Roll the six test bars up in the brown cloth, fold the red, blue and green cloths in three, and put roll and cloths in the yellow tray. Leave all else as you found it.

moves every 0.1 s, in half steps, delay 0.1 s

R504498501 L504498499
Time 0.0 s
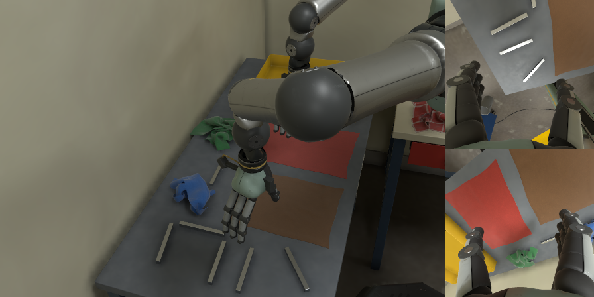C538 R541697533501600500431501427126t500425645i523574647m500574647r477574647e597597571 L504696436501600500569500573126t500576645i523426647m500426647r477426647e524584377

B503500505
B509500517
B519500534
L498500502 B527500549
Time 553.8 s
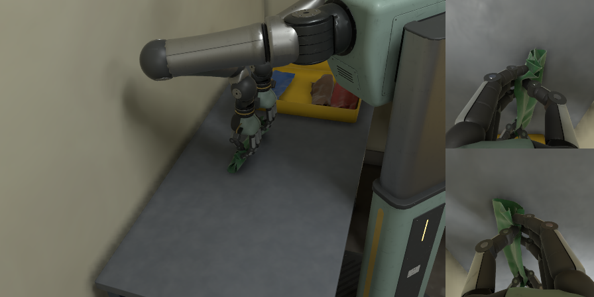C538 R517730576501600500591499459000t500490645i523497643m500507649r477499645e578628604 L501731542500600500409500541000t500511643i523505644m500494647r477500645e453625498

R499464506 L497464504
R499452508 L499452506
R502448511 L503450507
R506450511500498502500e506460513 L507452507500498500500
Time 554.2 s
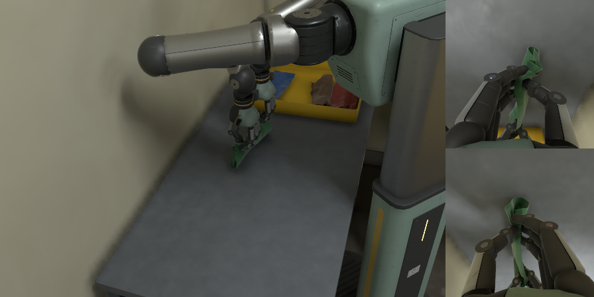C538 R516720578500600500591500459000t500490645i523497643m500507649r477499645e578623605 L501721543500600500409500541000t500511643i523505644m500494647r477500645e453621497

R509460510e502458511 L509460508
R507470507500498500500e499466504 L508470503
R504482503 L506482501e503488509
L502494498e503490507
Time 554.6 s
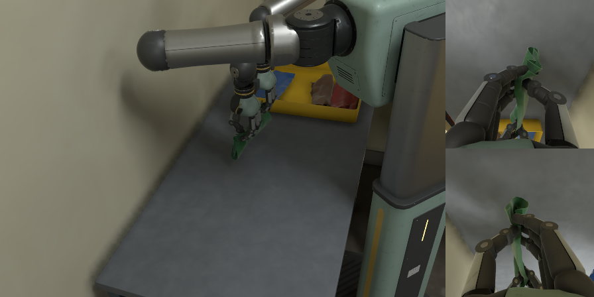C538 R517715579500600500592500460000t500490645i523497643m500507649r477499645e579616607 L502716544500600500408500540000t500511643i523505644m500494647r477500645e453618498

L502500498500498500500e502498502
L502500498
R504498503
hold
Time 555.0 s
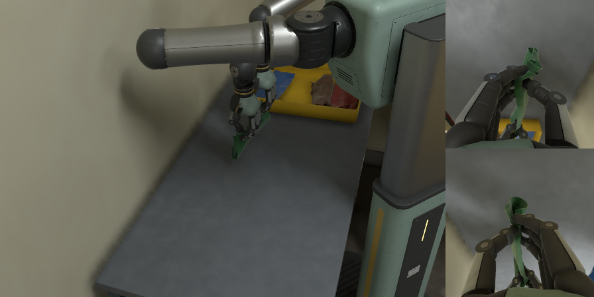C538 R517715579500600500592500460000t500490645i523497643m500507649r477499645e579616607 L502716544500600500408500539000t500511643i523505644m500494647r477500645e453617498

hold
hold
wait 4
R510490512 L510490510500500502500
R518478525502500502500e517474517 L518478523
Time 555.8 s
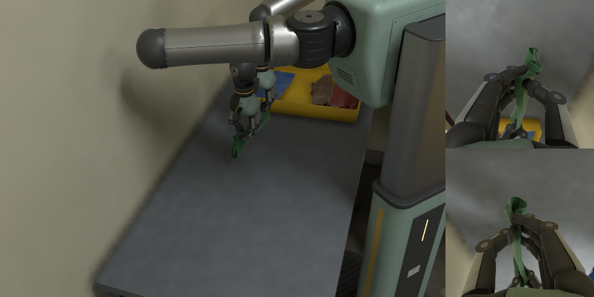C538 R517715579500600500592500460000t500490645i523497643m500507649r477499645e580616608 L502716544500600500408500539000t500511643i523505644m500494647r477500645e453617500

R527464543501498504500e530452527 L530466540500500502500e509466566
R533456556e541452535 L536458553501498504500e514444584
R536456561502498502500 L537456557501498504500e522440585
R536460565501498504500 L536460561501498504500e525452579
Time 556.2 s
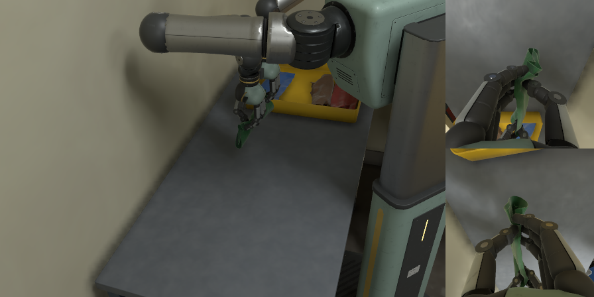C538 R522708589498600501592502461000t500490645i523497643m500507649r477499645e588606615 L508709554498600501408498539000t500511643i523505644m500494647r477500645e456607517

R535476567 L534476565e530474576
R532488572502500502500 L533490568502498502500e536476577
R532496576 L530496572e542470576
R532496576502500502500 L530496574502500502500
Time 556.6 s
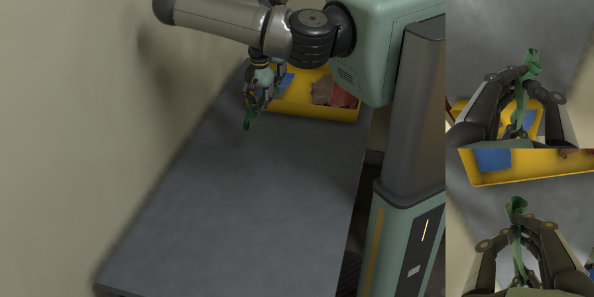C538 R529703604496600502592504462000t500490645i523497643m500507649r477499645e599603622 L514704569495600501407495538000t500511643i523505644m500494647r477500645e464600534

R532496576 L530498574
R531498578502500502500 L530500572502500502500
R531498578502500502500 L530498574
R532498576501500504500 L530498574502500502500
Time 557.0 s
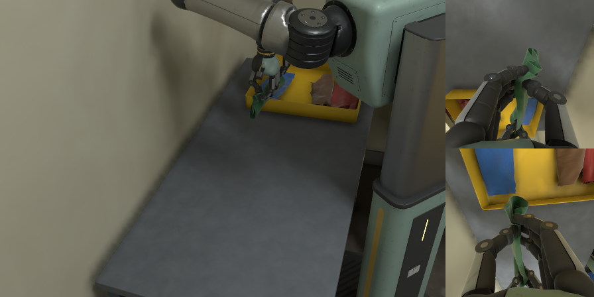C538 R535703620495600502592506462000t500490645i523497643m500507649r477499645e608602627 L521704585494600502408493538000t500511643i523505644m500494647r477500645e473599547

R532498576 L530498574
R531496578502500502500 L530498574502500502500e554500554
R530496576504500503500 L530500572
R530498576 L528500572502500502500
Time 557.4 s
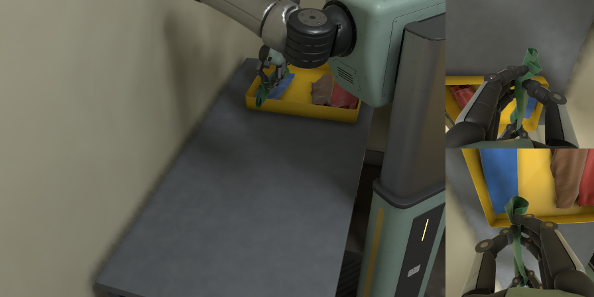C538 R541703637493600503592508462000t500490645i523497643m500507649r477499645e616602630 L527704602492600502408492538000t500511643i523505644m500494647r477500645e484599558

R530498576502500502500 L528498572502500502500
R530498576502500502500 L526500571502498502500
R529502578504500503500 L526504573502498502500
R525506577503500505500 L524508573502500502500
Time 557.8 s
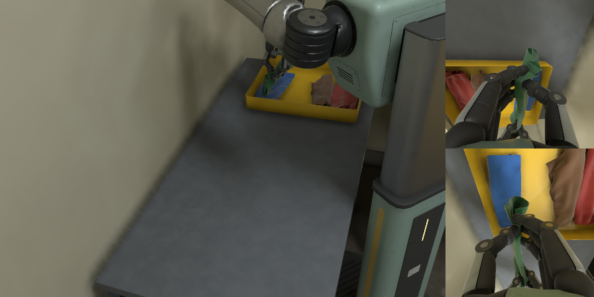C538 R548703655491600504592510463000t500490645i523497643m500507649r477499645e621603631 L534704620490599503408490537000t500511643i523505644m500494647r477500645e497601568

R521512577 L518514572503500505500
R518520574503500505500 L515524569503500505500
R512536563503500505500 L508540558503500505500
R508548548503500505500 L503552543503500505500
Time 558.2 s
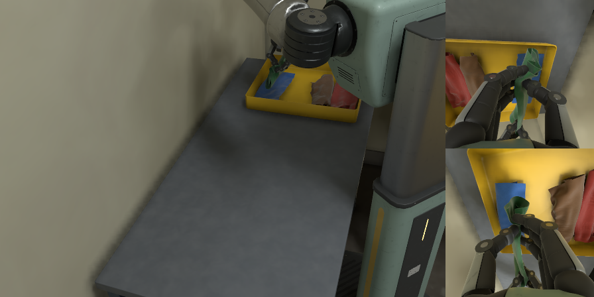C538 R552708671488599505592513463000t500490645i523497643m500507649r477499645e621607632 L538709636487599504408486537000t500511643i523505644m500494647r477500645e511606575

R500550526503500505500 L496552522
R496540510 L493542505502500502500
R496520499 L493524495
R498506498
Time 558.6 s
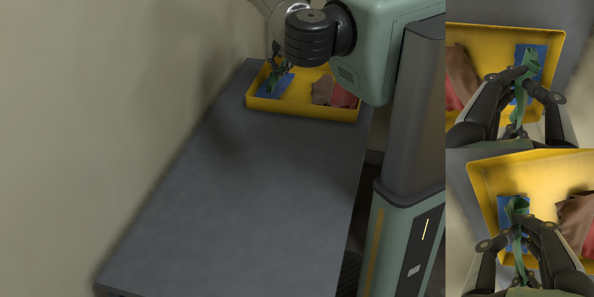C538 R551717674486599505592515463000t500490645i523497643m500507649r477499645e619613632 L537717639485599505408485537000t500511643i523505644m500494647r477500645e516613577

hold
L497502495
hold
hold
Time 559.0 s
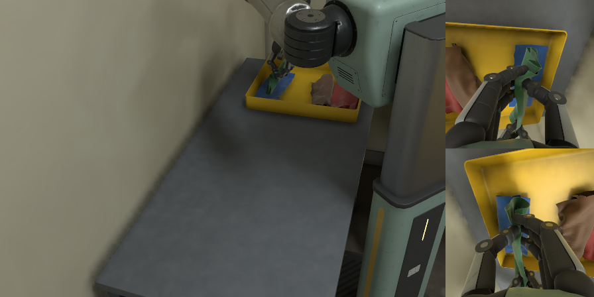C538 R551717674486599506592515463000t500490645i523497643m500507649r477499645e619613632 L537718639485599505408484537000t500511643i523505644m500494647r477500645e516613577

hold
hold
R498504498502498500500 L499506492500498500500
R498512500502494502500 L503514492500494500500
R496524499502490502500 L508524491500490502500
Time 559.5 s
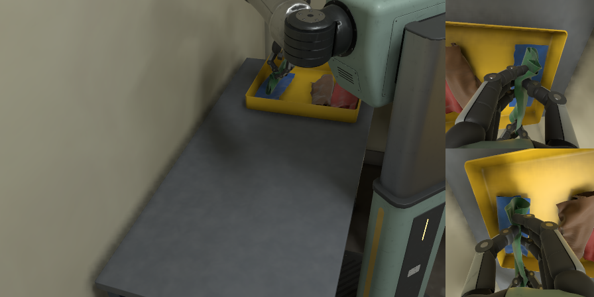C538 R551718674486599506592516465000t500490645i523497643m500507649r477499645e619614632 L538718639485599505408484536000t500511643i523505644m500494647r477500645e516614577

R498530500502486502500 L508530491502488502500
R505530497501488504500 L512532490502488502500
R511526494503494507500 L514530488501490504500
R522524490503500507500 L519526485503496507500e527518509
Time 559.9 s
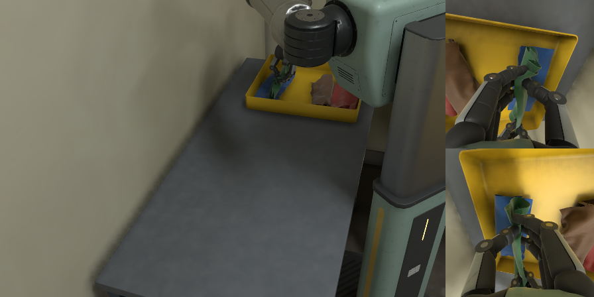C538 R551724674483598505594518473000t500490645i523497643m500507649r477499645e621618633 L540724638483598505406482528000t500511643i523505644m500494647r477500645e521619578

R528518489503504507500 L521524483503504509500
R524512490503506507500 L518518487503506509500
R515508492501504506500 L512514488501504506500
R505504495501502504500 L504508490
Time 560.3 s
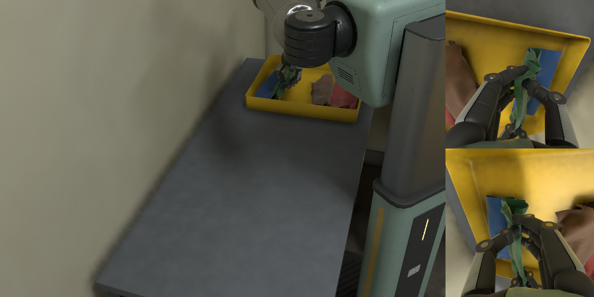C538 R557728672478597507593523471000t500490645i523497643m500507649r477499645e630619634 L545729637477597507407476529000t500511643i523505644m500494647r477500645e525620579

L497504493
hold
hold
hold
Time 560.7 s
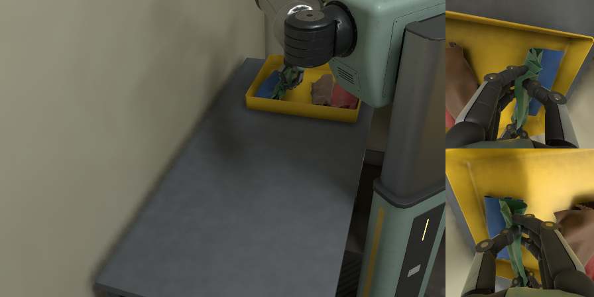C538 R557729672477597508593524471000t500490645i523497643m500507649r477499645e630619634 L545729636477597507408476529000t500511643i523505644m500494647r477500645e526621579

R507502497500502502500 L503506492502500502500
R515508492501504504500 L510512490501502504500
R524514490503504507500 L519518485501504506500
R530520489503504507500 L525522484503504507500
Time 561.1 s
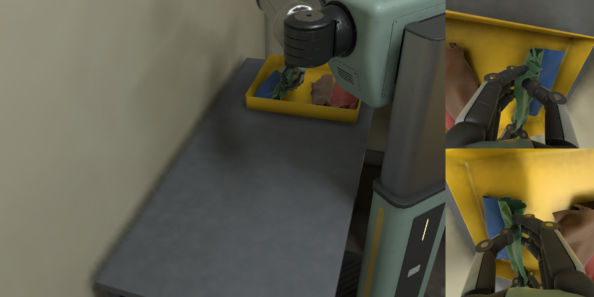C538 R559730671475597508592526469000t500490645i523497643m500507649r477499645e635620635 L547731636475596508408474530000t500511643i523505644m500494647r477500645e529622580

R531524487503504507500 L525528484503502507500e523538498
R526526488 L521530485e521544497
R518524491501500504500 L515526486500500502500e519536497
R511518494 L508520489e513526496
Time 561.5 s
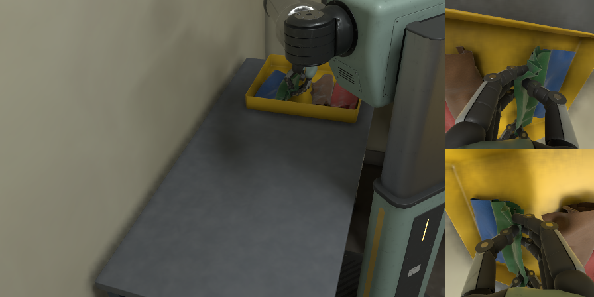C538 R565735669472595510590530468000t500490645i523497643m500507649r477499645e642623635 L553736634471595510410470531000t500511643i523505644m500494647r477500645e533629579

R505508497 L501512492
hold
hold
hold
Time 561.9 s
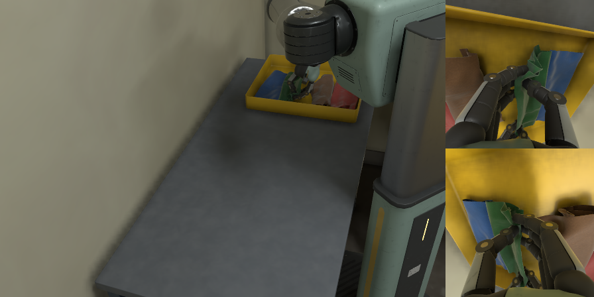C538 R566737669471595510590531469000t500490645i523497643m500507649r477499645e643624635 L554738633471595510410469531000t500511643i523505644m500494647r477500645e534630579

R500498498
R500498498500502498500t500513493i500501500m500488494r500497498 L497500493t500491496i500499500m500509497r500502499
R503500496499502494500t500502497i500511503m500499497r500508501 L499502492497500493500t500500499i500489502m500498499r500492501
R505500497496502489500t500488500i500519503m500513498r500517501 L501504492496502489500t500512501i500475503m500485500r500478502
R505502497496502487500t500480501i500524503m500515498r500521501 L501504492496502487500t500518502i500471503m500480500r500474502
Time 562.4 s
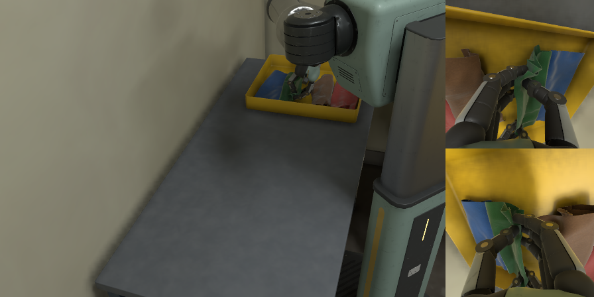C538 R567738669474596509591528468001t500490644i523502645m500509648r477503646e641624635 L554738633474596508409472532001t500511643i523500644m500493647r477497645e532630579

R503502494496500487500t500479501i500519501m500519499r500519500 L503502494496502485500t500518502m500480500r500478501
R505500493494500485500t500487501i500515501m500513500r500516501 L503500494496500485500i500486500m500488500r500488500
R505496495494500485500t500494500i500509500 L505498495494500487500i500493500
R505496495496500487500 L505498495494500487500t500502500
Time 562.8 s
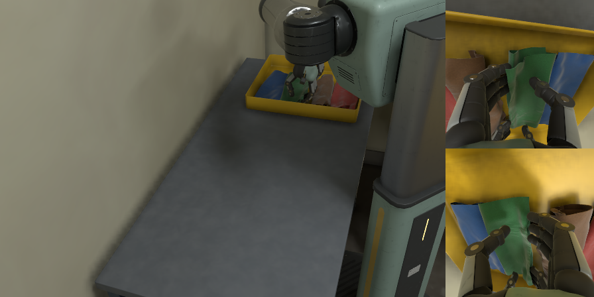C538 R569738668484599506593517466037t500471645i523524647m500526646r477524646e634623635 L556739632483598505407483533038t500528645i523475647m500473647r477473647e527630578

R505496495496500487500m500501500r500502500 L505496495496500485500
R505496495496500487500 L505496495496500485500
R505494495496500487500 L503496494496500487500
R505496495496500485500 L505496495496500487500
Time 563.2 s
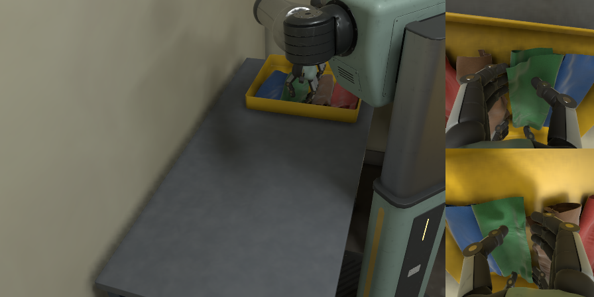C538 R570738668495600502594506466040t500470645i523528647m500528646r477528647e628623634 L557739631494600502406494534040t500529645i523472647m500472647r477472647e523631578

R505496495494500485500 L505494495496500487500
R505496495496500487500 L505496495496500487500
R505496495496500489500 L505496495496500489500
L501498496497500493500
